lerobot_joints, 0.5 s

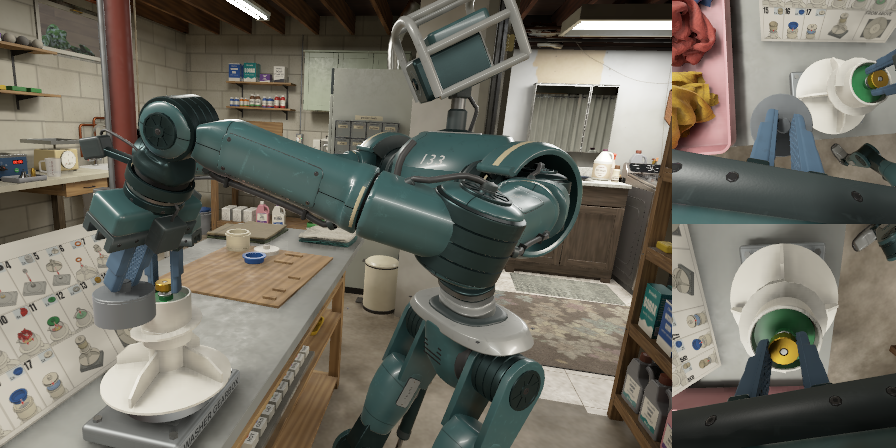R joints 91 4 -83 53 -93 96 164, 572 -18 238, 0 0 -100, -91 42 0, 27. L joints 90 35 -72 73 -88 78 -14, 622 153 316, 31 -38 -87, -78 -62 0, 14. Torso joints 431. Base. Camera 591 702 507, -40 -89 -22, -92 40 5
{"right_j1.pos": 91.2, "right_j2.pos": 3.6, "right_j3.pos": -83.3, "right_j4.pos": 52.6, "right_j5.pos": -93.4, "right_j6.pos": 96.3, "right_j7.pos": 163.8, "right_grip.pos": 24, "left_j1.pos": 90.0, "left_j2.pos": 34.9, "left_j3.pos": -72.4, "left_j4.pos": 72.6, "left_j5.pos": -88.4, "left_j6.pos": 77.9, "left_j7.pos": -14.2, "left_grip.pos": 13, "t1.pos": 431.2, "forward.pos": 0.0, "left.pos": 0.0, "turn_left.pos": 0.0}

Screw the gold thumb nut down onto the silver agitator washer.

{"right_j1.pos": 91.2, "right_j2.pos": 3.6, "right_j3.pos": -83.3, "right_j4.pos": 52.8, "right_j5.pos": -93.4, "right_j6.pos": 96.1, "right_j7.pos": 163.7, "right_grip.pos": 33, "left_j1.pos": 90.0, "left_j2.pos": 34.8, "left_j3.pos": -72.4, "left_j4.pos": 72.6, "left_j5.pos": -88.4, "left_j6.pos": 77.9, "left_j7.pos": -14.2, "left_grip.pos": 0, "t1.pos": 431.2, "forward.pos": -0.1, "left.pos": 0.1, "turn_left.pos": 0.0}
